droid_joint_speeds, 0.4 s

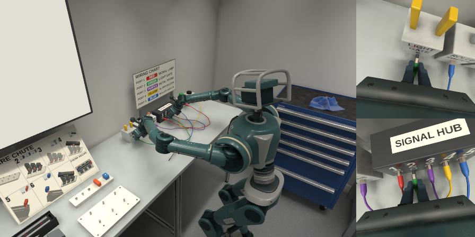R joints 95 20 -105 60 -102 57 46, 703 -152 904, 53 1 -85, 1 -100 0, 13. L joints 94 26 -103 60 -102 55 42, 709 196 903, 54 -1 -84, 0 -100 2, 13. Torso joints 330. Base. Camera -228 991 1774, 51 -69 -52, -80 -60 0

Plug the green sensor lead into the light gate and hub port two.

[-0.08, -0.16, 0.06, -0.39, 0.10, -0.04, -0.25, 1.00, -0.08, -0.20, 0.07, -0.44, 0.12, -0.02, -0.28, 1.00, 0.000, -0.001, 0.000, 0.000]
